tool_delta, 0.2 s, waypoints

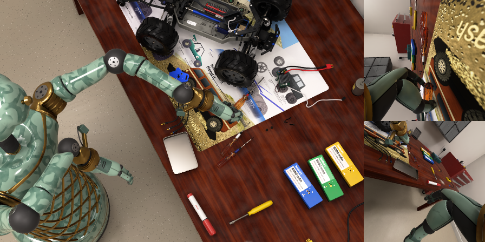R -222 1616 463, 0 100 0, 95 0 -31, 81, tips 13 -10 103, 18 89 104, 3 90 105. L 129 1669 680, 51 74 44, -72 9 68, 22, tips 11 -16 104, 13 -64 105, 5 -37 62. Camera 2443, -2 93 36, 100 2 0

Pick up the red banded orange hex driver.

R500500500500500500500 L500501501500500500504t502504501i500499500m500500500
